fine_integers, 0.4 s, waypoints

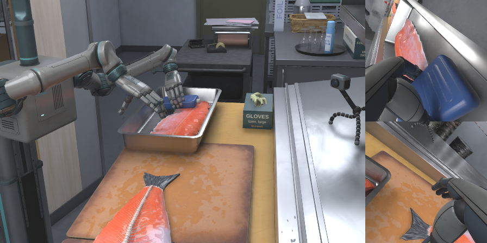R 520 -6 1114, 5 1 -100, 98 20 5, 93, tips 15 -27 114, 21 120 108, 4 121 112, -12 122 109, -29 116 87. L 327 536 951, 32 14 -94, -36 93 1, 89, tips 16 8 122, 21 -97 121, 4 -95 123, -12 -97 120, -28 -90 103. Camera 1290 -1114 1626, -46 81 -37, 87 49 -2
51968,-629,111398,19642,24115,590,9310,1501,-2742,11373,2084,11985,10847,372,12110,11247,-1247,12172,10898,-2914,11618,8655,32680,53586,95135,-5072,27417,1131,8937,1587,824,12212,2070,-9732,12094,365,-9493,12316,-1247,-9706,11970,-2822,-9024,10329

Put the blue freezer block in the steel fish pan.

51933,-664,111400,19641,24116,596,9310,1501,-2820,11306,2095,12021,10776,371,12107,11252,-1242,12189,10888,-2918,11566,8692,32675,53588,95134,-5064,27415,1153,8702,1637,937,12209,2022,-9837,12043,363,-9546,12316,-1248,-9755,11967,-2823,-9125,10278
